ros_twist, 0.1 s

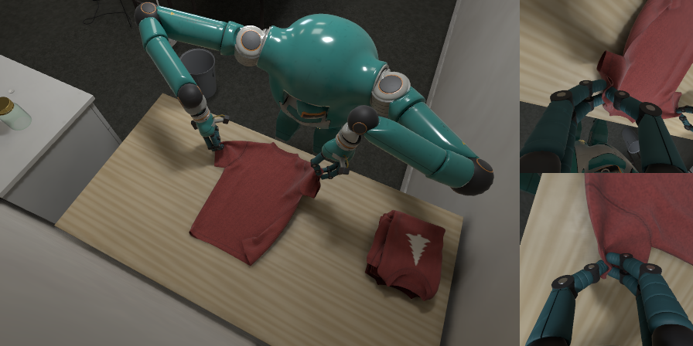R 366 -234 32, 0 28 -96, 89 45 13, 0, tips 0 -6 143, 12 7 145, -12 8 146. L 371 139 135, 23 -18 -96, 36 -90 25, 0, tips 0 6 143, 12 -8 145, -12 -7 145. Base. Camera 823 135 950, -41 -18 -90, -43 90 1

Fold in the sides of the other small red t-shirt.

right_twist: {linear: {x: 0.000, y: 0.000, z: 0.000}, angular: {x: 0.00, y: 0.00, z: 0.00}}
right_gripper: {position: 0.000}
right_thumb: {thumb_x: 0.000, thumb_y: 0.000, thumb_z: 0.000}
right_index: {index_x: 0.000, index_y: 0.000, index_z: 0.000}
right_middle: {middle_x: 0.000, middle_y: 0.000, middle_z: 0.000}
left_twist: {linear: {x: -0.002, y: -0.082, z: 0.022}, angular: {x: 0.33, y: -0.14, z: -0.51}}
left_gripper: {position: 0.000}
left_thumb: {thumb_x: 0.000, thumb_y: 0.000, thumb_z: 0.000}
left_index: {index_x: 0.000, index_y: 0.000, index_z: 0.000}
left_middle: {middle_x: 0.000, middle_y: 0.000, middle_z: 0.000}
cmd_vel: {linear: {x: 0.000, y: 0.000}, angular: {z: 0.00}}
